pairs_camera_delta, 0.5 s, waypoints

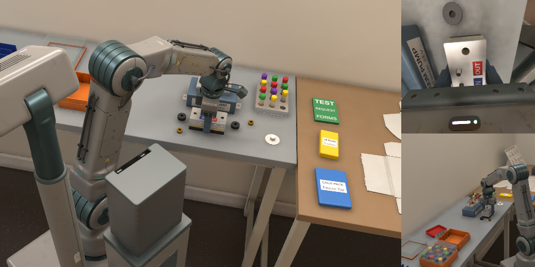R 23 -34 1336, -9 71 70, -14 69 -71, 54. Base. Camera 931, 9 -70 -70

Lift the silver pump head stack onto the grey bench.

rotation rx=+0.0 ry=+0.1 rz=-0.1 grip=+14 | base forward=+0 left=+0 turn_left=+0.0
